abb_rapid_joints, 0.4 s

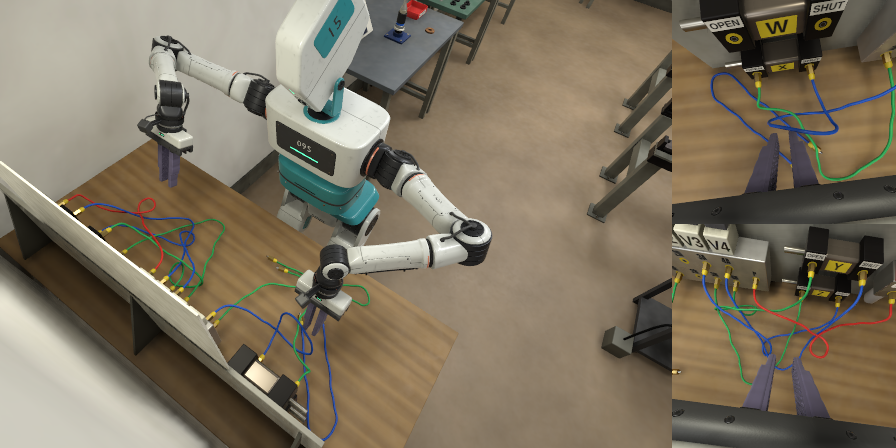R joints 129 74 -104 130 -84 90 55, 401 -300 240, 35 0 -94, 0 -100 0, 26. L joints 118 59 -117 114 -91 73 54, 481 280 144, 27 1 -96, 0 -100 -1, 16. Torso joints 328. Base. Camera 767 444 1095, -51 -26 -82, -56 83 9
T_ROB_R: MoveAbsJ [128.9,74.0,-103.7,129.6,-83.8,89.9,55.1], vmax, fine, tool0;
T_ROB_R: g_MoveTo 25.6;
T_ROB_L: MoveAbsJ [118.4,58.8,-117.0,113.9,-90.5,73.2,53.6], vmax, fine, tool0;
T_ROB_L: g_MoveTo 16.5;
Set_torso [328.5];
Set_base [0.0,0.0,0.0];

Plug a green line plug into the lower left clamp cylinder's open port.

T_ROB_L: MoveAbsJ [118.7,55.3,-115.0,120.9,-88.4,75.6,63.5], vmax, fine, tool0;
Set_base [0.2,0.0,0.0];
